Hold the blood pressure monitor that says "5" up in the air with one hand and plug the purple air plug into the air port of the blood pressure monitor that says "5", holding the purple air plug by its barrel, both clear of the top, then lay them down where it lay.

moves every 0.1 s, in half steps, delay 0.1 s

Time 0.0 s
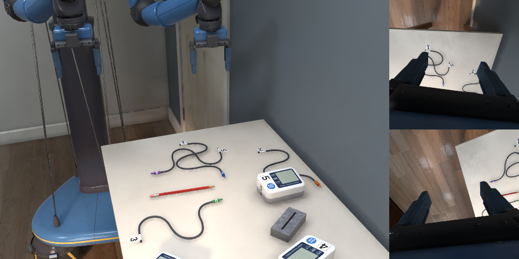C529 R419612535500600500599500513094e367576591 L510627572500600500599500513094e457593627

hold
R500500500500504500500 L500498497500496500500
R500502500500508500492 L500498492499490499500
R503502500500516500500 L499494480499482499500
R504504501500526500491 L498492469499470499500
R506508500500536500500 L498490458499458499500
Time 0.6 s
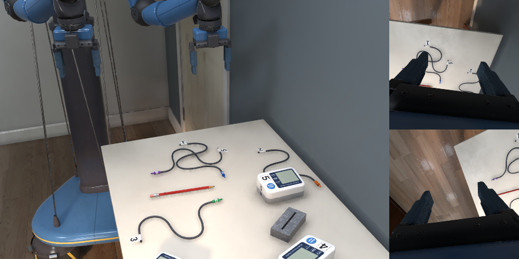C529 R419613535500600500600500504079e368576591 L510626569501600500597499524094e457592626

R506510500500546500491 L497488449499450501500
R508510500500550500500 L498486445499448501500
R508510500500550500490 L497486446501446501500
R507510501500550500500 L497486446501446501500
R507512501499550501491 L495486445499446501500
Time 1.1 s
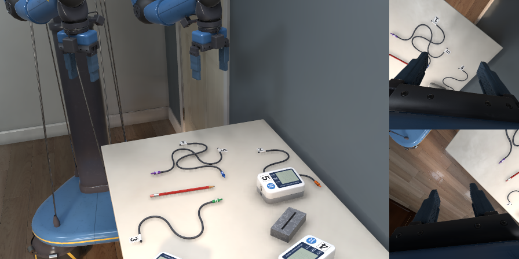C529 R421616534500600500592500460058e369576591 L509623555500600500574499567094e461588616

R507512501499550501500 L495486445499446501500
R507510501499550499491 L497486446500446500500
R507510501499550499500 L498486445500444500500
R507510501500550500494 L497486444499444499500
R507508498500546500500 L498486445499446499500
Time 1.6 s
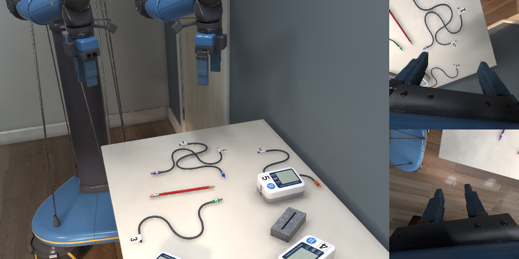C529 R424619535499600499562500422034e369575591 L508619539500600500530500595094e465581605

R506508500500538500500 L497486446500446500500
R504506501500528500500 L497484446499446501500
R503504500500518500500 L497486446497446500500
R500500500500510500500 L497486449499450499500
R500498500500504500497 L498488458500456500500
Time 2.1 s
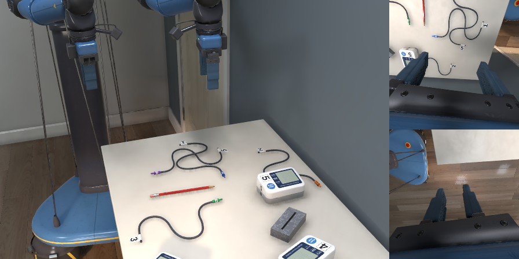C529 R425621534499600500538501407034e370574591 L507616524500600500479500598094e467571593

R500498500499500499497 L498490466500466500500
R500500500499500499497 L499494477499478499500
R499500501 L499496489499490499500
hold
hold
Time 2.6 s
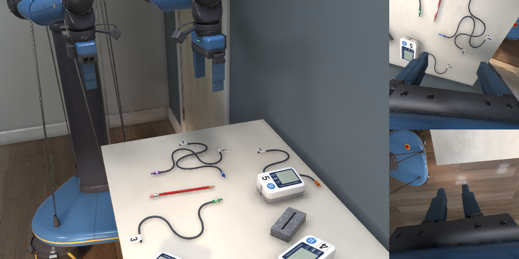C529 R425621534499600499537500407031e370575591 L507614517500600500457500590094e468564587

hold
hold
B500501500
B503507498
B507518494
B512530491
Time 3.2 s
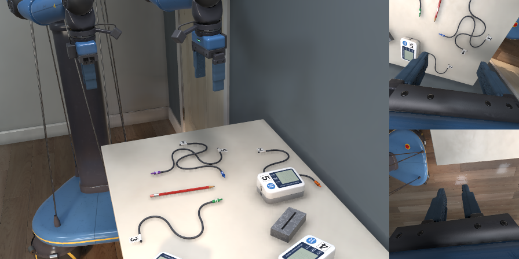C529 R425620534500600499537500407031e371575591 L507614517501600500457500591094e469564587

B516540488
B520548486
B523555484
B524557483
B523557483
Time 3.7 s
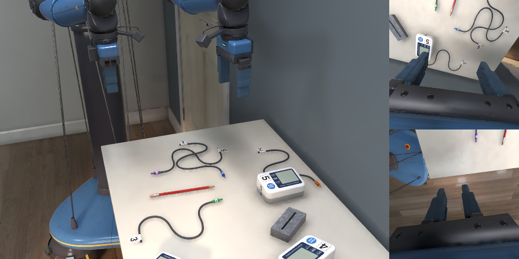C529 R444621525499600499532500405031e392575585 L525614505500600500462500592094e490564576

B522554484
R496498502500500500500 B520549485
R496498502 B517542487
B513533490
B509522493
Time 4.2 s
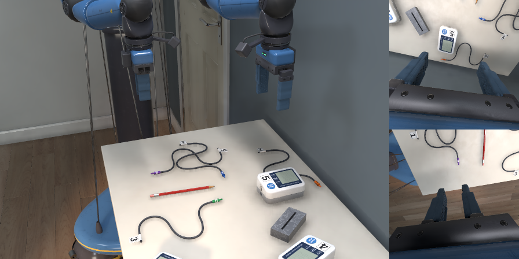C529 R466621513499600500526500404031e417574576 L545615488500600500467500595094e514564561

B504510497
hold
hold
hold
hold
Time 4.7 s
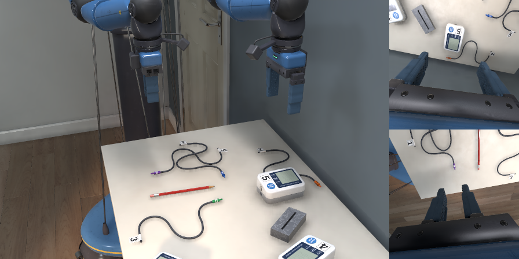C529 R469621511499600500525500403031e422575574 L548614484500600500469500595094e519564558

hold
hold
hold
hold
hold
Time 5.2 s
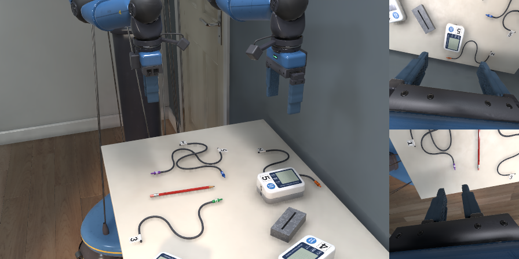C529 R470621511499600500525500403031e422575574 L549615484500600500469500595094e519564558

hold
R500504500 L499504502
R503514499e500514500 L503516499e500514500
R503526499e500530500 L503528499e500528500
R500538500e500540500 L501538498e500538500
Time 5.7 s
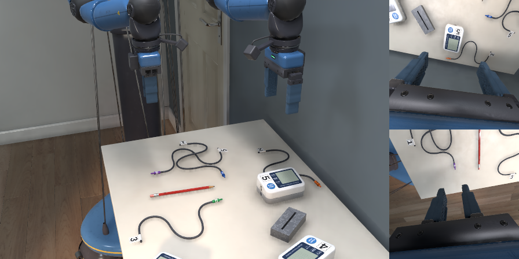C529 R469622511499600500525500403031e422576574 L548616484501600500469500595094e519565558

R500544500e500542500 L500544500e500540500
R497550501e499542502 L499550502e499542502
R499544502e499540502 L499544502e500540500
R499540502e500540500 L499538502e500540500
R500538500e500540500 L500538500e500540500
